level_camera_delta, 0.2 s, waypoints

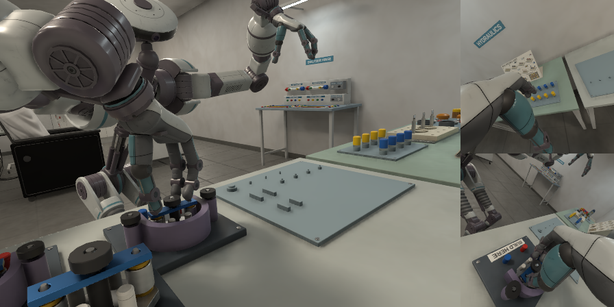R -113 164 432, 1 100 0, 48 -1 88, 41, tips 25 25 154, 34 85 154, 9 87 154. L 247 -106 1103, 0 100 0, -83 0 55, 119, tips 22 14 152, 30 -130 154, 6 -130 154. Camera 241, -2 23 97, 100 7 0

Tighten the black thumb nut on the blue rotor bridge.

R503492498499500499494t497505499i500500500m500498500 L500500500
